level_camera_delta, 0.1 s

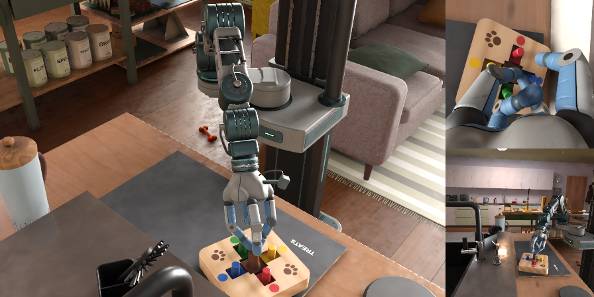R 70 819 763, 11 83 -54, -99 4 -14, 0, tips 0 -9 157, 48 0 158, 0 7 157, 23 0 98. Camera 1712, 0 59 81, 100 0 0

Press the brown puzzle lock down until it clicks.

R501495501501500500500t500501499i500500500m500498498r500500500
